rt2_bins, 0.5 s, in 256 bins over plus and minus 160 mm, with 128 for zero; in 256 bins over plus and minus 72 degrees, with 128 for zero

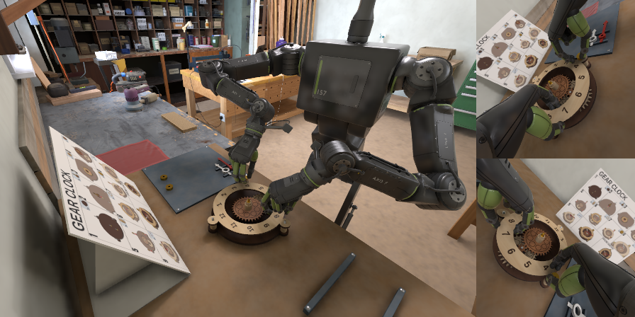R 431 -111 913, 1 2 -100, 100 8 1, 15, tips 21 36 122, 23 64 125, 8 68 125, -10 42 58, -22 41 52. L 465 44 895, 2 -2 -100, -62 78 -2, 26, tips 15 -28 124, 24 -67 125, 7 -70 125, -10 -43 56, -22 -42 51. Base. Camera 886 252 1362, -63 -55 -54, -67 74 2

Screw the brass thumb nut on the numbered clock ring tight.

0 128 128 128 128 128 128 169 127 127 128 128 129 128 128 127 128 128 127 133 128 127 132 128 128 128 128 128 128 225 129 128 129 128 128 128 127 127 129 128 128 128 128 128 128 128 128 128
